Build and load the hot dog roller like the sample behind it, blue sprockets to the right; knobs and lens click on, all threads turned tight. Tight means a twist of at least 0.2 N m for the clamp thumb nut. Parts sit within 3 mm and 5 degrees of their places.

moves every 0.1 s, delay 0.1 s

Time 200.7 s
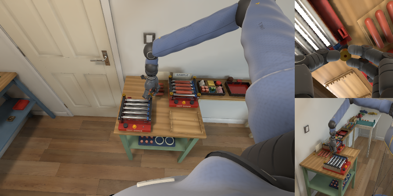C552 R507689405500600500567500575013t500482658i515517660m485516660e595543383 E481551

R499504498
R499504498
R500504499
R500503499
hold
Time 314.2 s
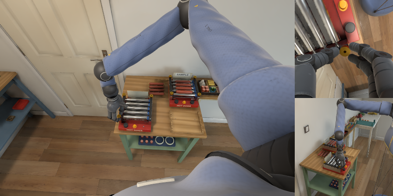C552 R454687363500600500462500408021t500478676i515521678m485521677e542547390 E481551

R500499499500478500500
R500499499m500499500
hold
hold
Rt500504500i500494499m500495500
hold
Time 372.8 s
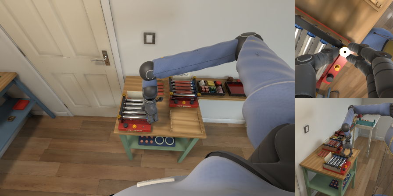C552 R503688359500600500550500413017t500478675i515518677m485517677e605577378 E481551

R499498499500451500500
R499498499500451500500e502494500
R499499498500450500500
R499499498500451500500i500496499
R499498498500451500500m500498500
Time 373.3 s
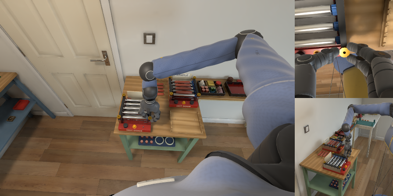C552 R504688359500600500599500487016t500478676i515516676m485517677e604575379 E481551

R499498498500451500500i500497499e502495500
R500499498500450500500
R500499498500451500500m500498499
R500499498500451500500i500498499m500498499e503493500
R500499498500452499500
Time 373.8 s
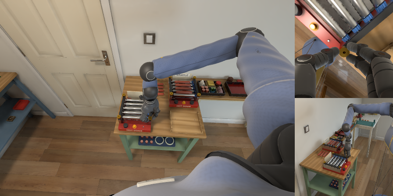C552 R504688359500600500572500570016t500478676i515516677m485516677e604573379 E481551

R500498499500463499500t500502500i500499499m500498499
R500499499499481500500
R500499499499492500500i500499499
R500499498500496500500
R500499498501497500500t500503499i500500499
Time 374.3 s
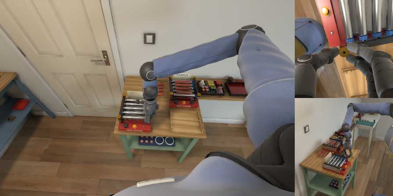C552 R504688359500600500534500594016t500478676i515516676m485516677e604571379 E481551

R500499499500497500500
R500498499500497500500
R500498499500497500500i500499500
R500499499500497500500i500500501
R500499499500496500500
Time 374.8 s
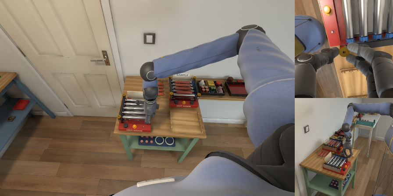C552 R504688359500600500528500596016t500478676i515517676m485516677e604571379 E481551

R500499499500496500500
R500499499500497499500t500503498
R499499499500497499500m500499500
R499498499501497500500
R500498499501496500500
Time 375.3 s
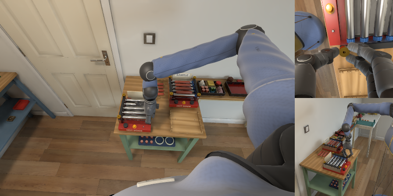C552 R504688359500600500522500598016t500478676i515518677m485515676e603571380 E481551

R500498499500496500500t500504499
R499499499500497500500
R499499499500497500500
R500498499500497500500
R500498499500496500500m500501500
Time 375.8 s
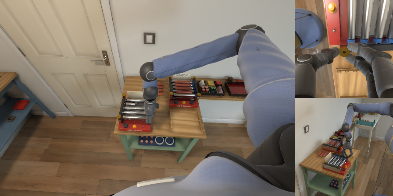C552 R504688358500600500516500599016t500478676i515518677m485516677e603570380 E481551

R500499499500496500500m500501500
R499499499500497500500
R499498499500497500500t500504499
R500498499500497500500
R500499499500496500500
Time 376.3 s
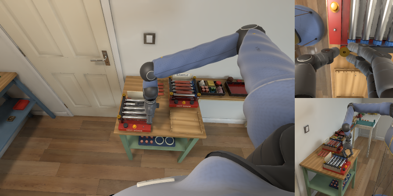C552 R504688358500600500510500600016t500479676i515518677m485516677e604570379 E481551

R500499499500496500500
R499499499500497500500
R499499499500497500500
R500499499500497500500
R498499498500496500500e498491502
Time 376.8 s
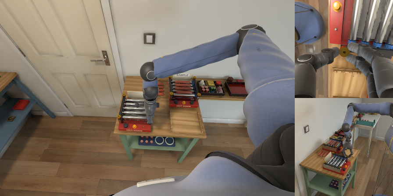C552 R504688358500600500503500600016t500479676i515518677m485517677e604570379 E481551

R493500495500496500500m500499500e486473509
R491500494500495500500e474455513
R493499496500496500500
R499499499500497500500t500501500e473439509
R506499501500498500500m500493498e471430507
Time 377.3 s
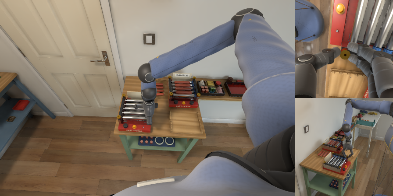C552 R502689357500600500496500600016t500481675i515517677m485522678e595558383 E481551

R506498502t500499501m500490498e481451503
Rm500492498e498482499
R503496500t500501499m500493498
Rm500493498
R499500498500499500500t500504499i500501501m500499500e496495500
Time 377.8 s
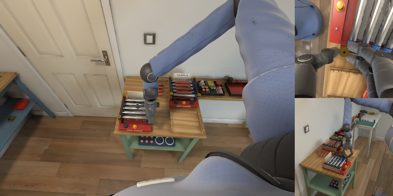C552 R505688359500600500494500600017t500478677i515518677m485515677e587538386 E481551

R497500496499497500500t500508498i500497500m500499500e472468502
R499498497499496499500t500510497i500494498m500498499e454446501
R500496499500496499500i500491497m500495498e457451499
R501497499500499499500t500509496i500490496m500494497e474472497
R502497500500517500500t500510496i500490496e497491498
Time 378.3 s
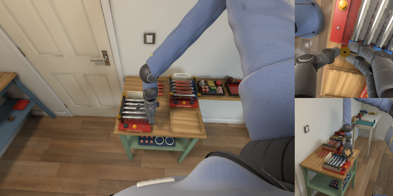C552 R505688358501600500490500599015t500480676i515519678m485516677e571521386 E481551

R502498499500537501500t500508497i500491497m500495498
R501498499500547501500t500507498i500493497m500497499e531525501
R500498499501547500500t500508497i500491497m500497500e547547501
R500498499501548499500t500510496m500496499e542544500
R500498499501549500500t500512496i500490497
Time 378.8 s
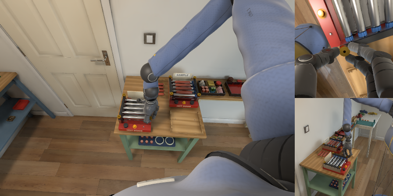C552 R505688358500600499547501588015t500480676i515518677m485514677e580528386 E481551

R498498499501549500500t500512495
R498498500501549499500
R499498501500550499500i500490496e507508499
R499498501501550500500
R500498501501550500500
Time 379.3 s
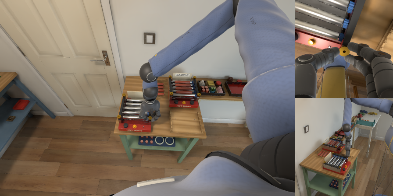C552 R504688358500600499600500509014t500479676i515518677m485513676e586538386 E481551

R500498501501550500500e511510498
R501498502501549500500
R501498502501549499500e507507499
R501498502501550499500
R501498502501549499500e509508498
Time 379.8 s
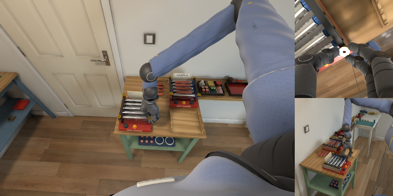C552 R504688359500600499574500433014t500479676i515518677m485513676e590543385 E481551

R502498502501550500500
R503498501501549500500e511507497
R503498501500549499500
R502498500500550499500e507507498
R501499500501550499500t500509497m500492498
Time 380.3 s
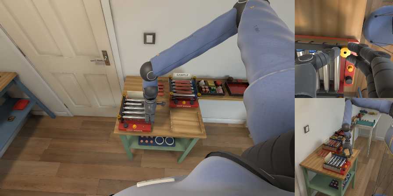C552 R504688359500600499494499400013t500481675i515517677m485517677e593546384 E481551

R501498499501549500500e508508498
R501498499501549500500
R501499500500549500500
R501499500500550499500
R501498500501549499500e505505499
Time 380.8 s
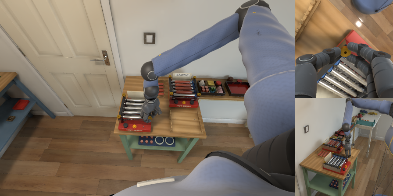C552 R505688359500600499413499451013t500482675i515517677m485517678e597551383 E481551

R500498500501550499500i500489496m500491497
R500499500501549500500e506504498
R501499500501550500500
R501498500501549500500
R501499500500549500500e507509496
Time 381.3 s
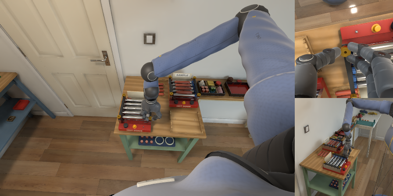C552 R505688359500600500408500538013t500482676i515517677m485516678e598555383 E481551

R501499500500550500500
R501498500501550499500e504507498
R501498500501542499500
R501499500500523500500
R502499500500508500500
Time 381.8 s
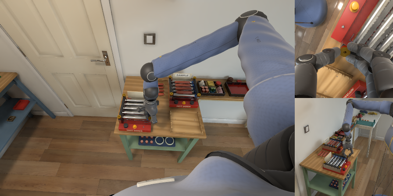C552 R505689358500600499465501594013t500481676i515516677m485515678e600559382 E481551

hold
hold
R499499499500500500500
hold
hold
hold
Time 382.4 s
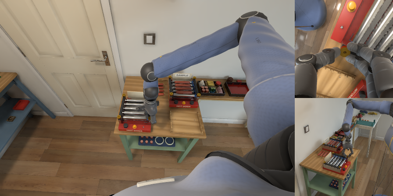C552 R505689358499600499468501595012t500481676i515516677m485515678e600560382 E481551

R499499499
hold
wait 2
R500498499500501500500t500507498i500492497m500495498
R500498499501503500500t500503499i500497499m500498499
R500499499501503499500t500499500i500501500m500501500
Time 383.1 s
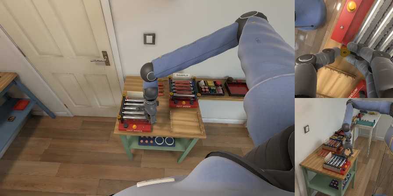C552 R504689358500600499468501595013t500481676i515516677m485515678e600560382 E481551

R498499498500503499500t500498500i500502500m500502500e509523495
R498499498500503500500i500502500e520544488
R503499499e524552483
R503499500501484500500e516534488
R502499500500464500500
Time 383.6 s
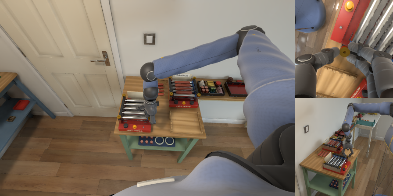C552 R505689358500600499473501596017t500478676i515519677m485518678e605574378 E481551

R499499500500454500500
R499499499500452500500i500498499e502495500
R500499499500451500500i500497499
R500499499500451500500t500501500
R500499500500451500500i500496499e501496500
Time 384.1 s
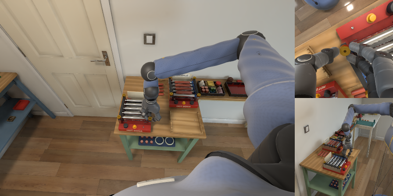C552 R505689359500600499418500557019t500478676i515521678m485518678e606575377 E481551

R500498500500451500500
R499498499500451500500e500494501
R499499499500451500500i500495498
R499499499500450500500i500494498
R500499499500451500500e500495500
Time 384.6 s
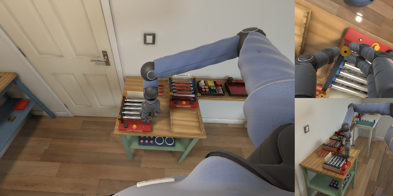C552 R505688360500600500407500462018t500479676i515521678m485518678e605573378 E481551

R500499499500451500500i500494498
R499498499500451500500
R499499499500451500500e500493501
R499499499500452500500
R499498499500451499500
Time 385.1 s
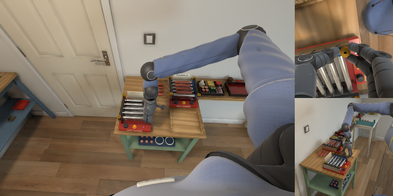C552 R504689360500600500473499404017t500479676i515518677m485518678e604570379 E481551

R499498499500451499500
R499499499500451500500e499493501
R499499498500451500500i500499499
R499498498500451500500t500501499i500499500
R499498498499451500500m500498499
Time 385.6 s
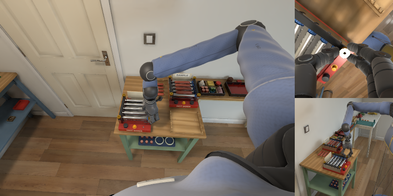C552 R504689359500600500551499414016t500479676i515516676m485518678e602567381 E481551

R500499498499451500500i500501501e502495500
R500499497500451500500i500502501
R500498497500451500500
R500499497500451500500t500503499e502495500
R501499497500451500500i500501500m500499500
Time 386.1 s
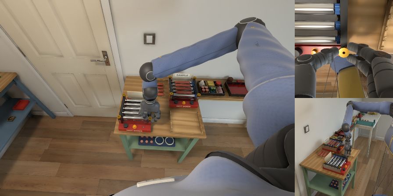C552 R504688359500600500600499496018t500478676i515517677m485517677e601564381 E481551

R501499498499451500500t500504499i500501500m500500501e503493500
R501499498499451500500
R501498499500452500500t500505499m500501500
R502499499500452500500e504493500
R501499499500463500500
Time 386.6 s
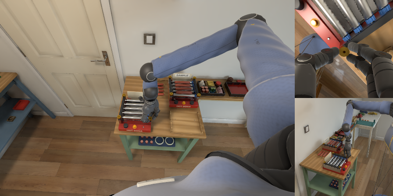C552 R504689358500600500565500576017t500478676i515518677m485517678e600562382 E481551

R501499499500479500500
R501499499500489500500
R501499500500492500500t500504498
R500499500500492500500
R500499499500492500500
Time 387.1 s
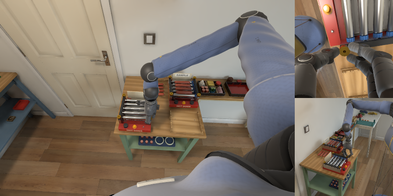C552 R505688358500600500528500596017t500479676i515519677m485518677e600559382 E481551

R500498499500492499500i500499500
R501498500500492499500t500504499
R500499500500492500500
R500499499500492500500
R501499499500492500500i500498499
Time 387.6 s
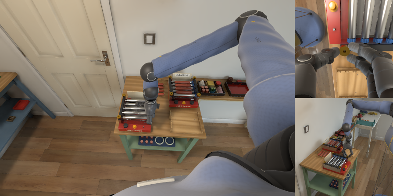C552 R505688358500600500513500599017t500479676i515519677m485518677e600559382 E481551

R500499500500493500500e503495500
R499499499500492500500e491477504
R499499499500492500500e480459507
R500498500500495500500t500504499e483464505
Re495484501
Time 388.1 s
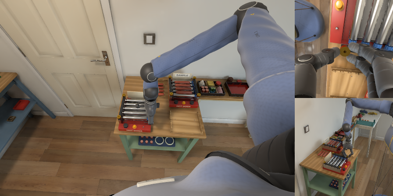C552 R504689358500600499499501600016t500480676i515519677m485518677e594550384 E481551

Ri500497500
hold
Rt500501500i500501501m500499501
R497500497500499500500t500499501i500502501m500497501e484479503
R498500497500497500500t500499500e461451505
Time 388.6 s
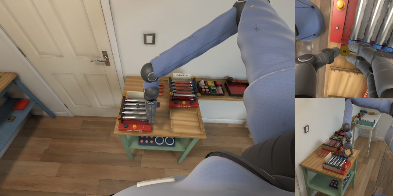C552 R505688358500600499495501600017t500479676i515519677m485518678e593546385 E481551

R499498499500496499500i500501500m500495500e451439504
R500497499500497499500t500503499i500497499m500497499e456449500
R501498499t500507498i500494498m500496498e466464498
R502498499500515500500i500495499e486483498
R501498500501535500500m500496498
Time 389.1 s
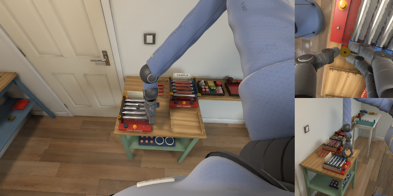C552 R505689358501600500490500600015t500480676i515520678m485515678e571520386 E481551

R500499499501547500500t500507497i500495498m500496498
R499498499501549500500t500508497i500495498e533530502
R499498499501548500500t500510497i500494498m500496499e550551500
R500499500501548500500t500511496i500493498m500495498
R500498500501549500500t500512495i500492497m500494498
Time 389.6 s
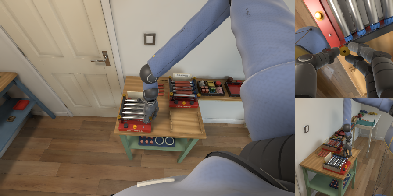C552 R505689358500600500562500579013t500480676i515518677m485513677e581531386 E481551

R498498500501549500500
R498499500501549500500t500513495i500494498m500496499
R499498501501549500500e509510499
R500498501501548500500
R500499501501547500500e510509498
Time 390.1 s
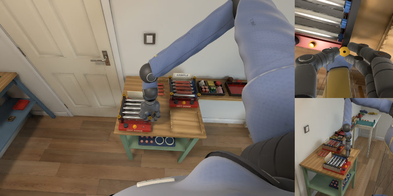C552 R504689358500600500600500501013t500480676i515517677m485512677e587540386 E481551

R501499501500533500500
R501498501500515500500
hold
hold
R500499500501506499500e508509499
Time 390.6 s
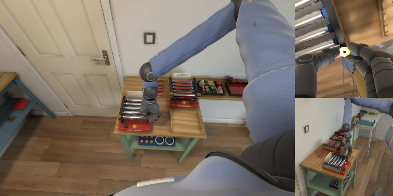C552 R504688359500600499589500455013t500480676i515517677m485513677e589541385 E481551

R500498500501513499500t500519491i500488495m500490496e512519498
R500498500501520500500t500525487i500483492m500485493
R501499500501525500500t500526487
R501498500501527500500t500526487i500482492m500484493
R501498500500528500500i500482493
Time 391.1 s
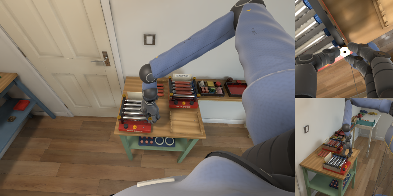C552 R504690359500600500577500436011t500481676i515517677m485512677e592550385 E481551

R501498500500528500500e506503499
R501498500501527500500
R501498500501527499500
R501498500500527499500
R501498500500527500500
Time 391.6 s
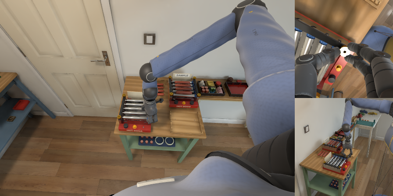C552 R504689359500600500536500407011t500481676i515517677m485512677e594551384 E481551

R501498500501528500500e506504498
R502498500501528500500
R501498500501527500500
R501498500501527500500
R501498500501528499500e504502500
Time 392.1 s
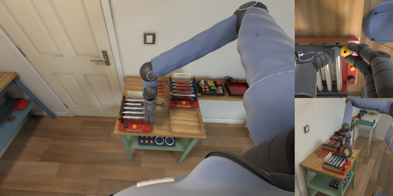C552 R504688359500600500482500402011t500482676i515517677m485513677e596553384 E481551

R501498500500527499500
R501498500500527500500
R502498499501527500500e507502498
R502498499501528499500
R501498499501528499500
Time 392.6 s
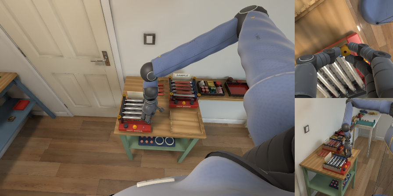C552 R504689360500600499437499423011t500482675i515518677m485513677e598555383 E481551

R501498499501527500500
R501498499501527500500
R501498499500528499500i500480492e503503499
R501498499500528499500
R501498499501527499500
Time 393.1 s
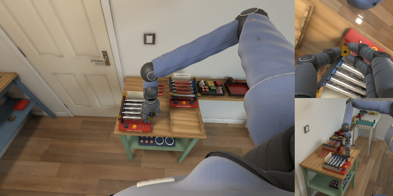C552 R505689360500600499407500463011t500482675i515518677m485513677e599557382 E481551

R501498499501527500500e502497499
R501498499501528500500
R501498499500528499500e502498500
R501498499500527499500
R500498499501527499500
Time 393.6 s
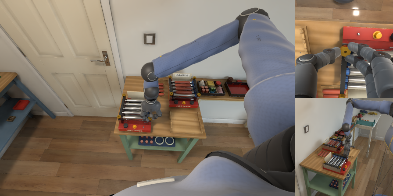C552 R505689359500600500401500513011t500482675i515518677m485513677e599557382 E481551

R500497499501527499500e503501500
R500498499500528500500
R500498499500527500500
R501497499500528500500
R500498499500527499500e502500500
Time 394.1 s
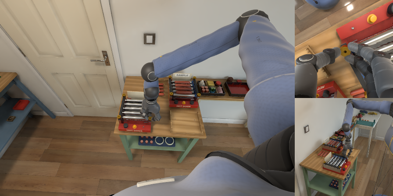C552 R505689359500600500417500555011t500482675i515518677m485513677e600559382 E481551

R500498499500527499500
R500497500501526499500
R500498500501516499500i500480491m500485494
R500498500500506500500
R501497500500501500500
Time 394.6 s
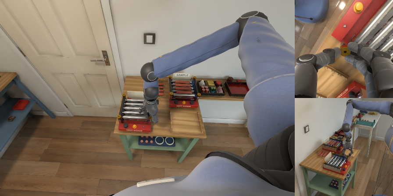C552 R505688359500600500452500588011t500482676i515518677m485513677e600560382 E481551

hold
R500498500500501499500t500519491i500484494m500488496
R500497500500504499500t500507498i500494499m500496499
R499497500500504500500t500499500i500501500m500501500
R500498500500486500500t500498500i500502500m500502500
